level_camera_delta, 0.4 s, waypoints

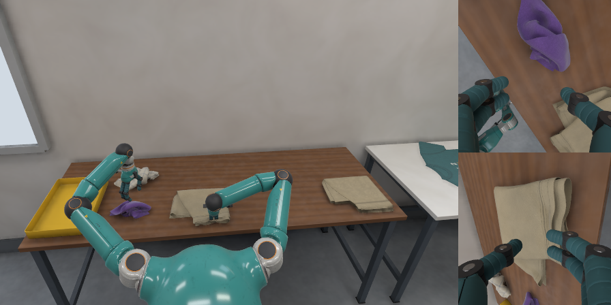R -77 961 1071, -7 73 67, 7 68 -73, 30, tips 0 -24 146, 12 23 147, -12 23 147. L -456 900 1110, 0 100 2, 40 -1 92, 65, tips 0 42 146, 12 -40 147, -12 -40 147. Base. Camera 1877, 0 52 85, 100 0 0

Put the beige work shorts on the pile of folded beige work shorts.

R500502504500500500501t500500500i500500500m500501500 L500502504499500500499t500500500i500500500m500500500 B587498498
